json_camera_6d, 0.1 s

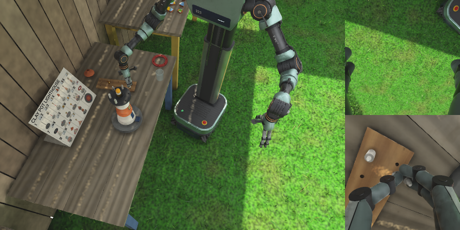R -314 -224 1712, 7 64 76, 42 68 -61, 0, tips 0 -7 146, 12 3 146, -12 12 147. L 454 85 1229, -2 50 87, -3 -87 50, 126, tips 0 79 143, 12 -78 144, -12 -78 144. Base. Camera 1444, 0 -50 -87
{"right": {"position": [-0.314, -0.224, 1.712], "rotation": [0.907, -0.362, 0.217, 0.415, 0.676, -0.609], "gripper": 0.000, "thumb": [0.000, -0.007, 0.146], "index": [0.012, 0.003, 0.146], "middle": [-0.012, 0.012, 0.147]}, "left": {"position": [0.454, 0.085, 1.229], "rotation": [-0.999, 0.015, -0.029, -0.027, -0.867, 0.497], "gripper": 0.126, "thumb": [0.000, 0.079, 0.143], "index": [0.012, -0.078, 0.144], "middle": [-0.012, -0.078, 0.144]}, "base": [0.000, 0.000, 0.000]}

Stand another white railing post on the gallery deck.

{"right": {"position": [-0.308, -0.223, 1.679], "rotation": [0.914, -0.342, 0.219, 0.402, 0.681, -0.612], "gripper": 0.000, "thumb": [0.000, -0.002, 0.143], "index": [0.012, 0.002, 0.145], "middle": [-0.012, 0.005, 0.145]}, "left": {"position": [0.454, 0.085, 1.229], "rotation": [-0.999, 0.015, -0.029, -0.027, -0.867, 0.498], "gripper": 0.126, "thumb": [0.000, 0.080, 0.143], "index": [0.012, -0.078, 0.145], "middle": [-0.012, -0.077, 0.145]}, "base": [0.000, 0.000, 0.000]}
